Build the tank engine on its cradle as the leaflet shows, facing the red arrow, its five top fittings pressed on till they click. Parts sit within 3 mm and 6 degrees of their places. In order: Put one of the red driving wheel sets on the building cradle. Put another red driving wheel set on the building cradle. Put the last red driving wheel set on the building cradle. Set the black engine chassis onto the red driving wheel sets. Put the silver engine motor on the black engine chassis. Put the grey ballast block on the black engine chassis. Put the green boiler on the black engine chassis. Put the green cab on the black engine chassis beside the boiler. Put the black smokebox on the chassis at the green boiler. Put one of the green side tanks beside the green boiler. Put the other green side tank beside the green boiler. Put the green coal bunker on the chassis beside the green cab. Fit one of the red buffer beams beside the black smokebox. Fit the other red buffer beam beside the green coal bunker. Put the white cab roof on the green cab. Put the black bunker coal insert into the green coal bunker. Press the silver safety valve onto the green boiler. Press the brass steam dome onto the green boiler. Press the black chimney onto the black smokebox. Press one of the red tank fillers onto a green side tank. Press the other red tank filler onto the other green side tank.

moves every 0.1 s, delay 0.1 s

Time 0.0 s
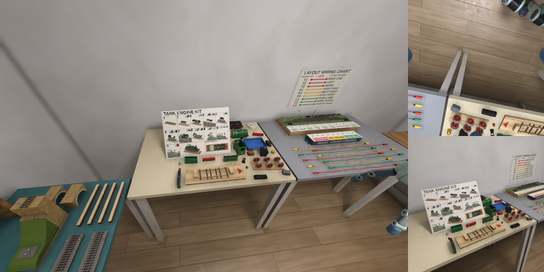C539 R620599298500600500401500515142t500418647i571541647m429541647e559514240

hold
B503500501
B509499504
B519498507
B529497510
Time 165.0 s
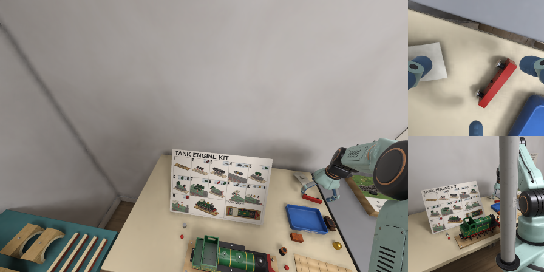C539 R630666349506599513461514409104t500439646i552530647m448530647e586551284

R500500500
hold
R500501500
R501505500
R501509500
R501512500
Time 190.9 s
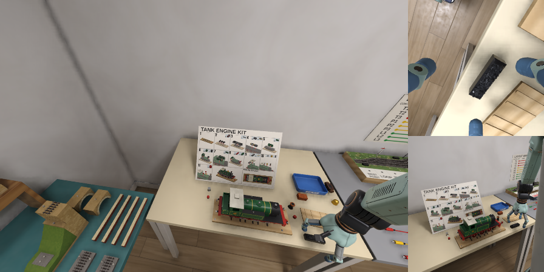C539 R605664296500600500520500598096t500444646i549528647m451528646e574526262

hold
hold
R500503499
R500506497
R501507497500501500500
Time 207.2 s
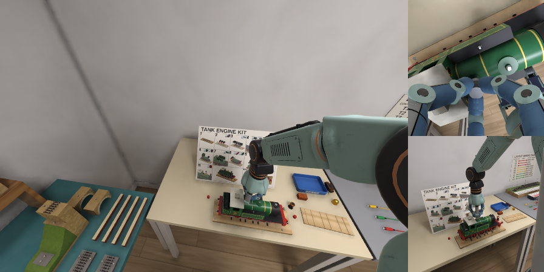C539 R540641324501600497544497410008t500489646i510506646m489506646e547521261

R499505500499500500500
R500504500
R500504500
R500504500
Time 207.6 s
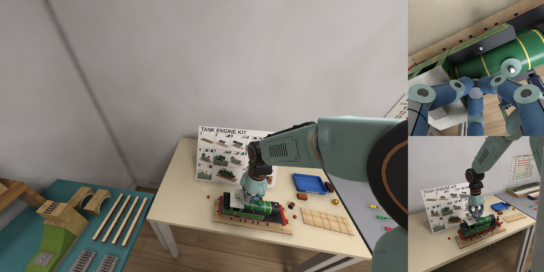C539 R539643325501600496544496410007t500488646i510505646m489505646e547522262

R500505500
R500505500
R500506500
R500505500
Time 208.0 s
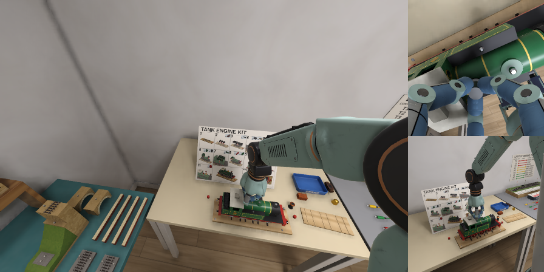C539 R539644325501600497544497410007t500488646i510505646m489505646e547522263

R500501500
hold
R500500500
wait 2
Rt500497500i503502500m497502500
Rt500496500
Rt500495500i503502500m497502500
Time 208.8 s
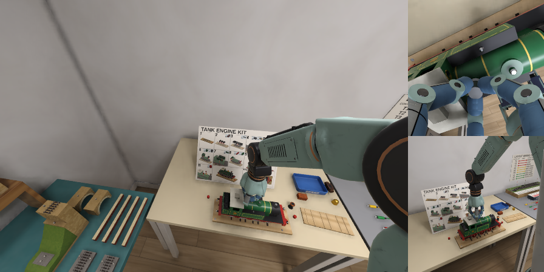C539 R539644325501600496544496410011t500486646i511506646m488506646e547522263

Ri503502500m497502500
Rt500499500i501501500m499501500
Rt500503500
R500500500t500504500i499499500m501499500
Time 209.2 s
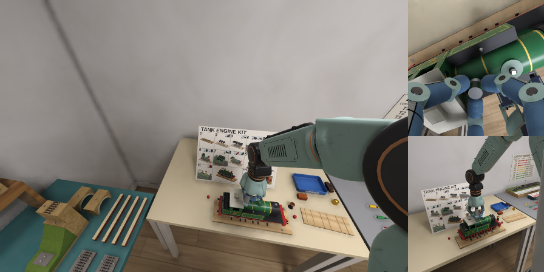C539 R539644325501600496544496410017t500484646i514508646m485508646e547522263

Rt500504501
Rt500501500i499500500
hold
Rt500499499
Rt500498499
R500499500
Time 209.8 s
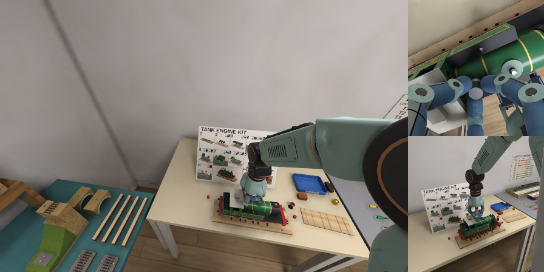C539 R539644324501600496544496410014t500486646i513507646m486507646e547522263

R500495500t500499500
R500490500t500500501m500501501
R500488500i500500501
R500490500
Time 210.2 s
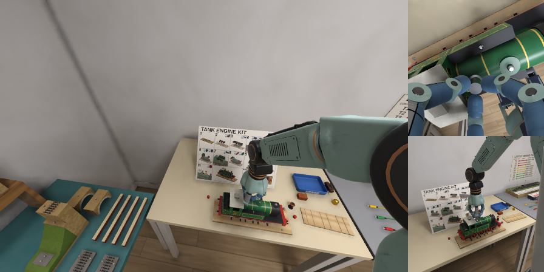C539 R539640324501600497544497410015t500485647i513507646m486508646e547521260

R500495500
Rm501500500
hold
hold
R508498501500497500500t500490500i509505500m492505500
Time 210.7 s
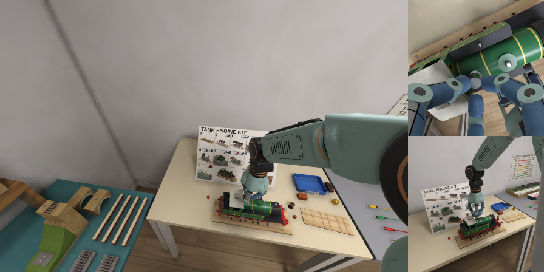C539 R539639324501600496544496410014t500485647i513507647m487508647e547520260

R519496502500494500500
R531497503500489500500
R540498504501485500500
R548499506501482500500i501501500
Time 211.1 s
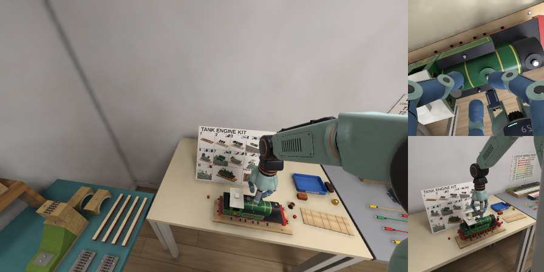C539 R552638326501600497558497418033t500475647i522512647m479512647e550520259

R553500506500481500500
R555504506500480500500
R554508506500480500500
R554512507501480500500
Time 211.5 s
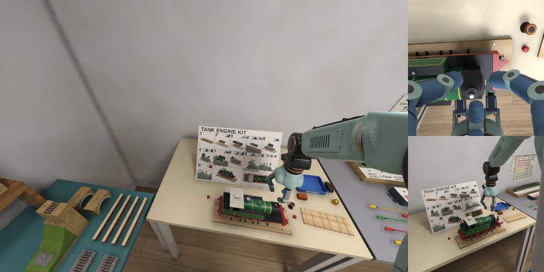C539 R575639329500600497579499439034t500475647i522513647m479513647e558523263

R553515506501480500500
R552516506500481499500
R552516506500481499500
R552516506501480499500
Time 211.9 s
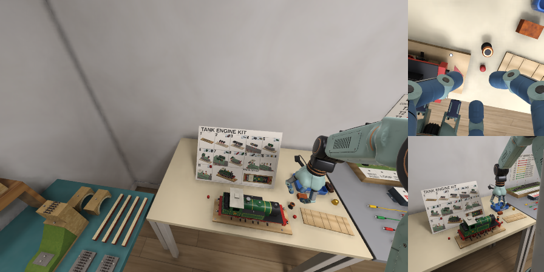C539 R599646332500600498593500464034t500475647i522513647m479513647e568530270

R553516506501480499500
R552516506501481500500
R552517507501481500500
R552517506501481499500
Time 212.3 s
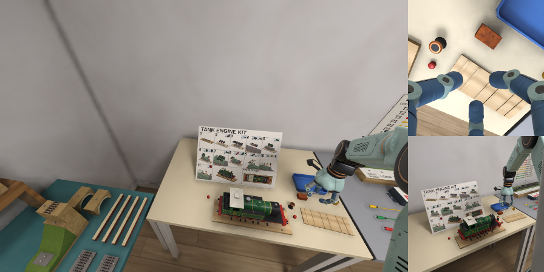C539 R619653334499600499599501490034t500475647i522513647m479513647e578537275

R551517506501481499500
R548517506500482499500
R546518506500483499500
R539516505501485499500
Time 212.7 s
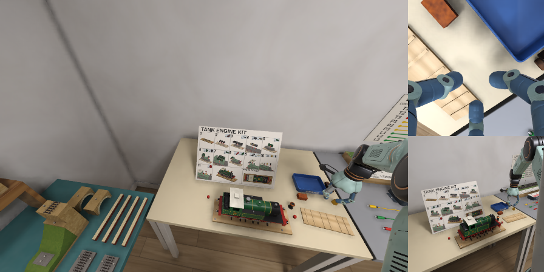C539 R641660337500600499598501518034t500475647i522513647m479513647e591550280

R531514504501488499500
R522511503501492499500
R514509502501495500500
R507505501
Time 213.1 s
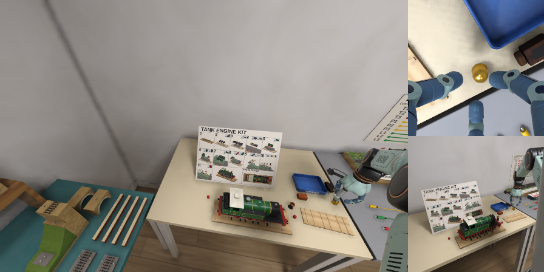C539 R653666338500600500594500534034t500475647i522513647m479513647e600562282

hold
R500500500500500499500
hold
hold
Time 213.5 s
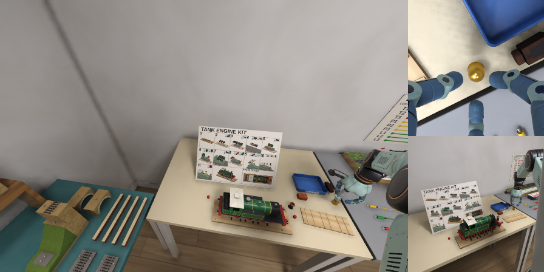C539 R655667339500600500594500535034t500475647i522513647m479513647e601563282

R499506501
R499512502
R499515501
R500515501
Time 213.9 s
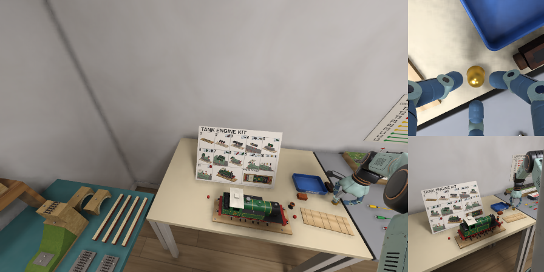C539 R654671339500600500594500535034t500475647i522513647m479513647e602566283

R500512500
R500509500
hold
hold
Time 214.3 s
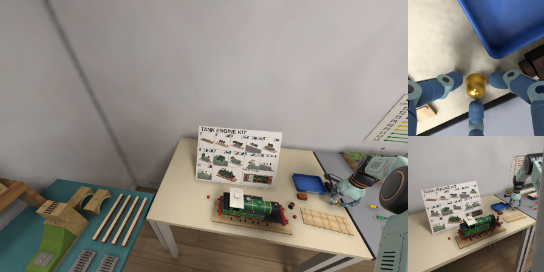C539 R654675339500600500594500535034t500475647i522513647m479513647e602568284

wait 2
Rt500505500i495497500m504497500
hold
Rt500505500m505497500
Rt500505500i495497500m505497500
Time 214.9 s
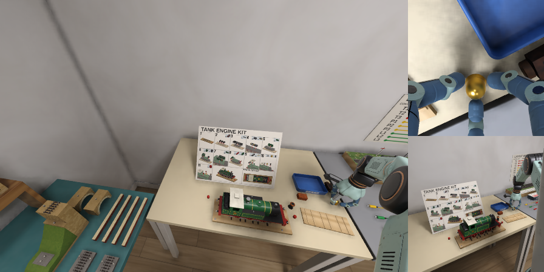C539 R654675339500600500594500535026t500479647i518510647m482510647e602568284

Rt500505500i495497500m505497500
Rt500505500i495497500m505497500
Rt500502499i497498498m503498498
Rt500506497i492495495m508495495
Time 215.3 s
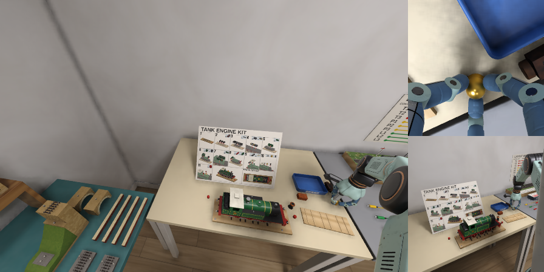C539 R654675339500600500594500535019t500483647i515509648m485509648e602568284

Rt500510495i487492492m513492492
Rt500511494i486492492m514492492
hold
hold
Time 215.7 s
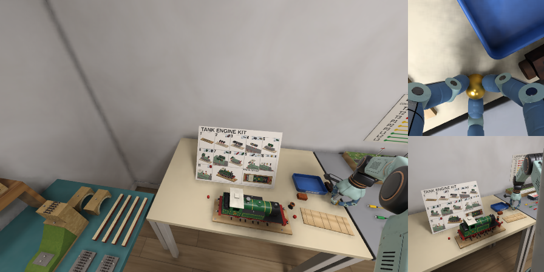C539 R654675339500600500594500535017t500484646i514508646m486508646e602568284

hold
hold
R495494499500499500500
R489487498500498500500
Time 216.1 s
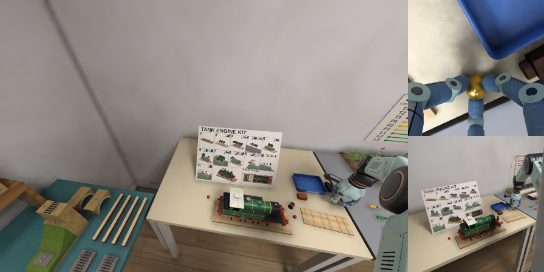C539 R654675339500600500594500535017t500484646i514508646m486508646e602568284

R479482497500497500500
R469480495500496500500
R460479493500494500500
R455480493500493501500
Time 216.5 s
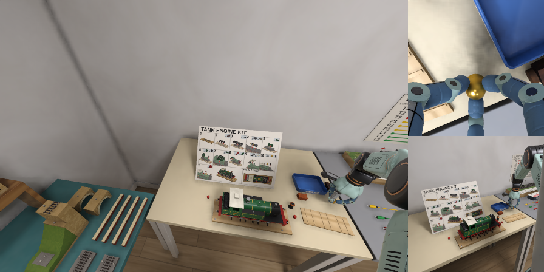C539 R645668338501600501592499539017t500484646i514508646m486508646e596558282

R453480493500493501500
R453480493499493500500
R452480492499493500500
R453480492500493501500
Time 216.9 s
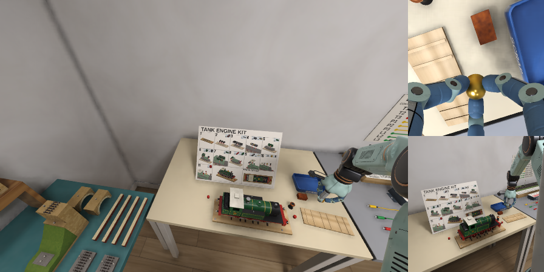C539 R625659334501600501587499549017t500484646i514508646m486508646e584543278

R453480492500493501500
R453480493500493501500
R453480493500493501500
R453480492500493501500
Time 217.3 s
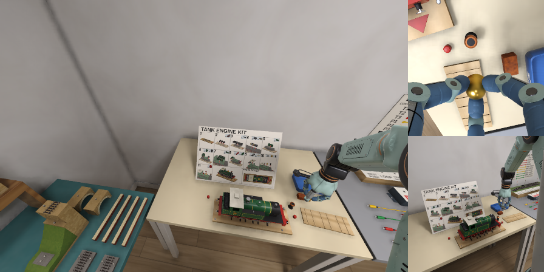C539 R602649331501600502581498559017t500484646i514508646m486508646e568529269

R453480492499493501500
R454480493499493501500
R452482493500492501500
R452485492500492501500
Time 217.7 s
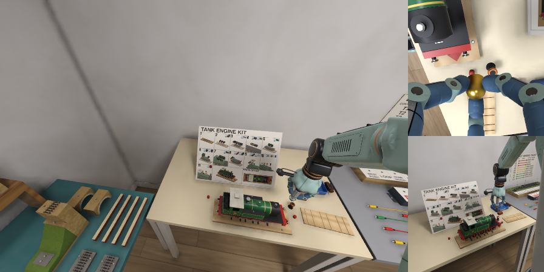C539 R581640327500600502574498568017t500484646i514508646m486508646e558521260

R454491493500493500500
R457498494500494500500m512492493
R463503495500495501500
R470505496500496501500
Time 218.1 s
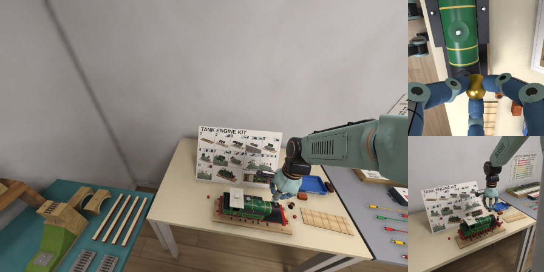C539 R561637324501600503566498575017t500484646i514508646m486508646e552518255

R478505496500497501500
R486504498500497501500
R493502499
hold
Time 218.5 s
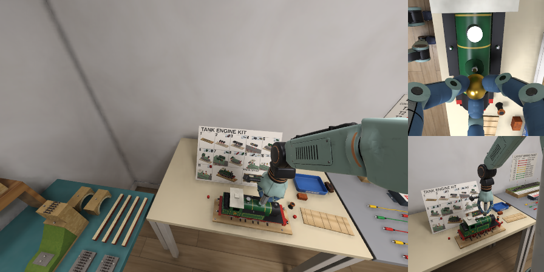C539 R553639322500600503563498578017t500484646i514508646m486508646e551518255

hold
hold
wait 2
R501500501
hold
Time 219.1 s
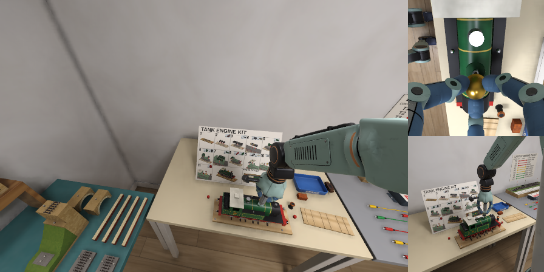C539 R553639322500600503563498578017t500484646i514508646m486508646e551518255

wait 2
R499501500
R498503500
R497503501
R497503501501500500500
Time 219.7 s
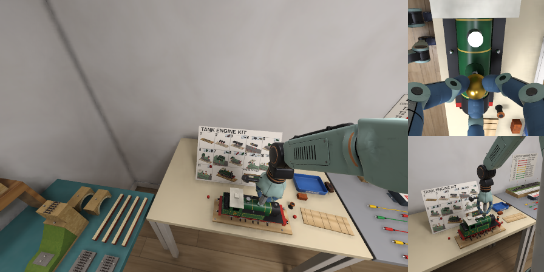C539 R552640322500600503563498578017t500484646i514508646m486508646e550519256

R497504500
R498504500
R499504501
R499504501
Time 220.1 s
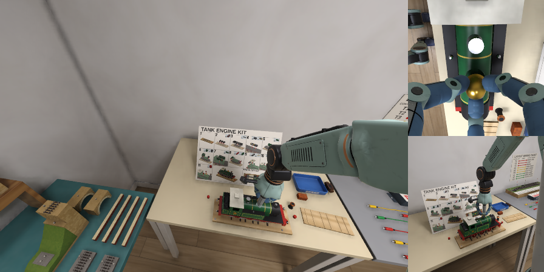C539 R551642323500600503563498578017t500484646i514508646m486508646e550519257

R499504500
R500505500
R500507500
R499508500
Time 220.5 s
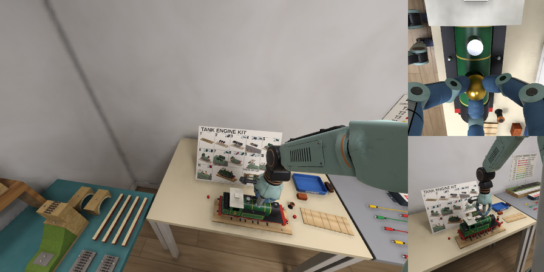C539 R551642323500600504563497578016t500484645i514508646m486508646e550519258

R499509500
R500510500
R500500501500500500500
hold
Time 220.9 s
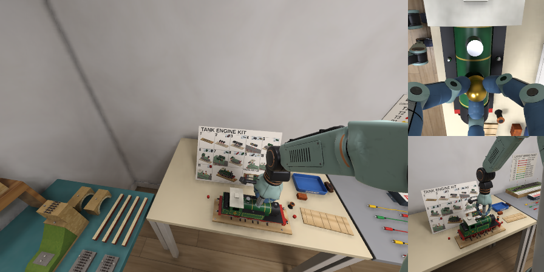C539 R551643323499600504563497578016t500485645i514509646m486509646e550519258

hold
R500501499
hold
hold
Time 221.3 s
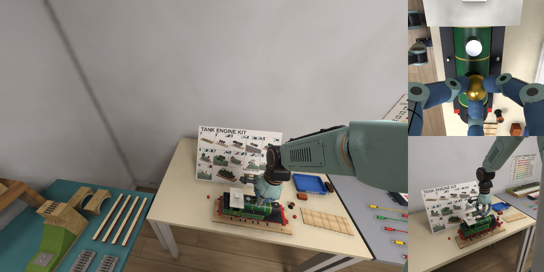C539 R551642323499600504563497578017t500484645i514509646m486508646e550519257

R500500499
R500499499
R500498499
R500498498
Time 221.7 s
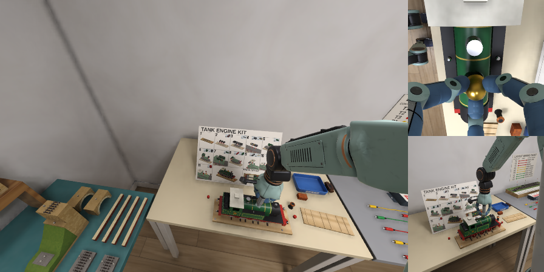C539 R551642323500600504563497578017t500484646i514508646m486508646e550519257

hold
hold
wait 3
R499500500
hold
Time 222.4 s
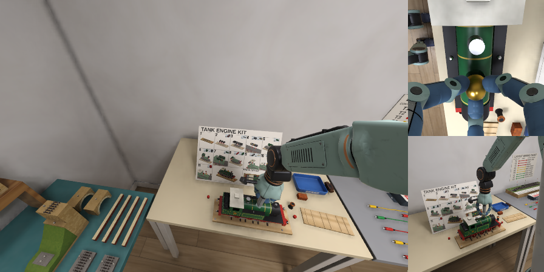C539 R551642322500600504563497578017t500484646i514508646m486508646e550519256

hold
R500500499
hold
R500500500
R500501501
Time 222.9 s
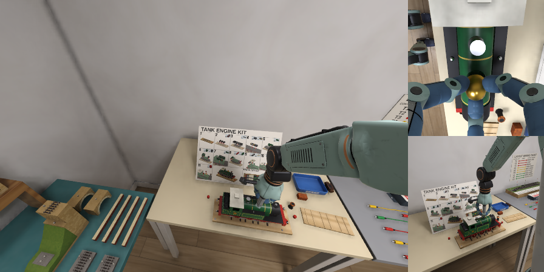C539 R551642322500600504563497578017t500484646i514508646m486508646e550519256

R500502501
R500503501
R500503500
R500503500
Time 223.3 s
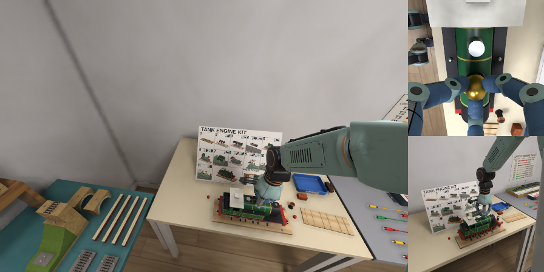C539 R551643323500600504563497578017t500484646i514508646m486508646e550519257

R500504500
R500504500
R500504500t500511495i488492494m513493494
R500505500
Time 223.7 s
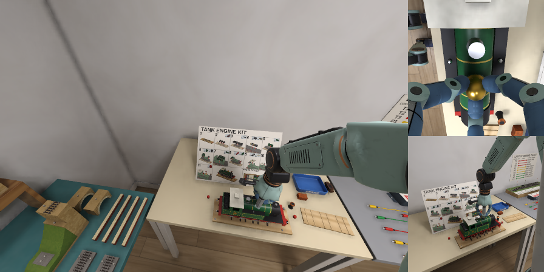C539 R551644323500600504563497578017t500484646i514508646m486508646e550519258

R500505500
R500503500
R500501500499500500500
R500501500
hold
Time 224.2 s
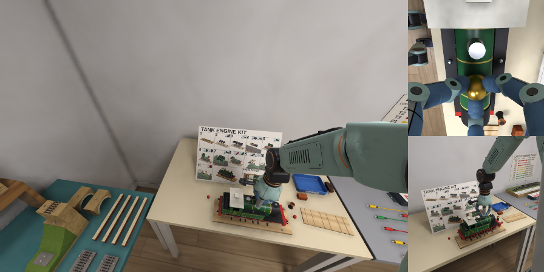C539 R551644323499600504563497578017t500484645i514509646m486508646e550519258

hold
Rt500496499i503502499m497502499
hold
Rt500496499
Rt500495500i503502500m497502500
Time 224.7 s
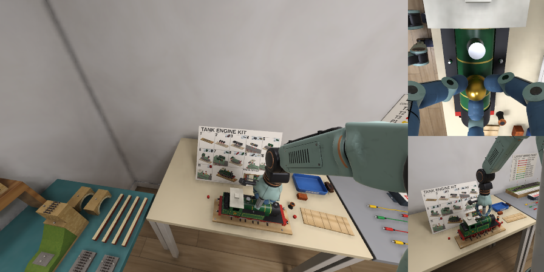C539 R551644322499600503563498578023t500480644i517510645m483510645e550520258

Rt500496501i505503501m495503501
Ri504502501
Rt500499502
Rt500499501i501500501
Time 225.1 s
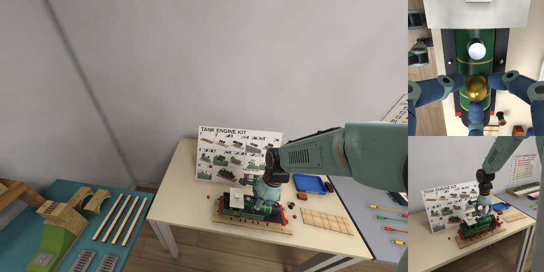C539 R551644322499600503563498578032t500476646i521512646m479512646e550520258

Rm500500501
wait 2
R503492500
R507485501
R516483503
R525485506
